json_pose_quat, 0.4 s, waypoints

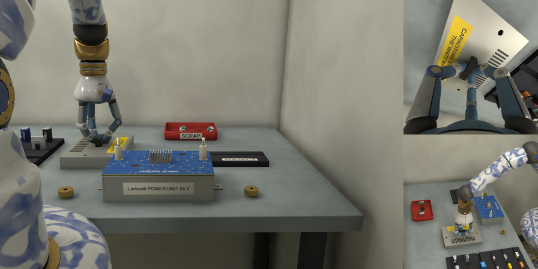R 552 164 44, 0 0 -100, -31 95 0, 8, tips 0 -18 145, 7 7 142, -7 7 143. Base. Camera -151 -278 274, 93 25 -26, 26 -97 2
{"arm": {"position": [0.552, 0.164, 0.044], "rotation": [0.001, 0.158, -0.987, 0.001], "gripper": 0.008, "thumb": [0.000, -0.018, 0.145], "index": [0.007, 0.007, 0.142], "middle": [-0.007, 0.007, 0.143]}, "base": [0.000, 0.000, 0.000]}

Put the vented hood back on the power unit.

{"arm": {"position": [0.547, 0.157, 0.084], "rotation": [-0.002, 0.056, -0.998, 0.002], "gripper": 0.000, "thumb": [0.000, -0.001, 0.136], "index": [0.003, -0.005, 0.138], "middle": [-0.002, -0.006, 0.138]}}
